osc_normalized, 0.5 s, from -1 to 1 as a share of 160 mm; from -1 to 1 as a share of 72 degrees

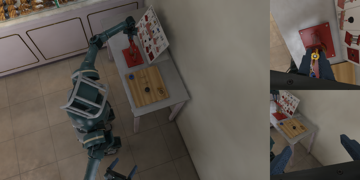R 176 -397 545, 69 60 -40, 72 -55 43, 110. L 454 580 213, -1 -1 -100, 90 -43 -1, 17. Base. Camera 193 -478 1819, 10 35 -93, 97 -26 1

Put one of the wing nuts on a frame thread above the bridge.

[0.000, 0.000, 0.000, 0.000, 0.000, 0.000, -1.00, 0.002, -0.002, -0.002, -0.005, -0.005, -0.796, 0.84, 0.000, 0.000, 0.000]
